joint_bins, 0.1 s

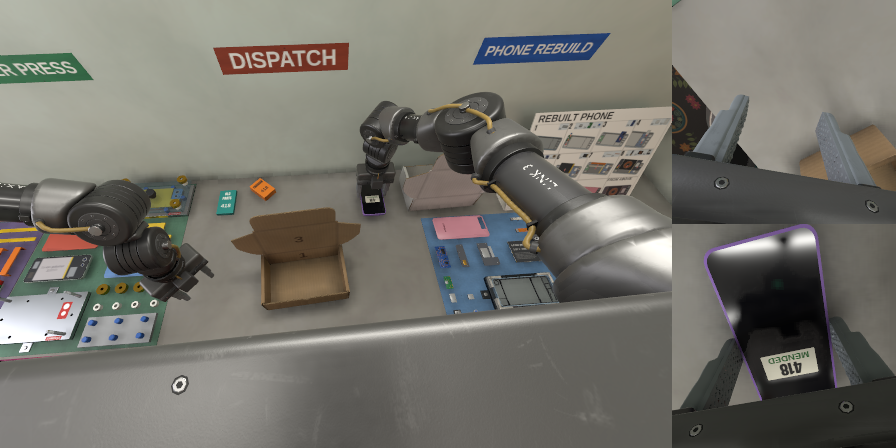R joints 76 5 -121 43 -57 12 -42, 625 -176 31, 0 0 -100, -3 -100 0, 75. L joints 86 47 -122 134 -65 -27 38, 332 307 120, 2 1 -100, 72 -69 1, 59. Torso joints 852. Base. Head -6 60. Camera 117 -6 730, 49 -5 -87, -10 -100 0

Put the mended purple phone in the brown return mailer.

136 133 136 150 119 121 140 164 128 129 132 114 132 131 82 149 128 128 128 128 128 128
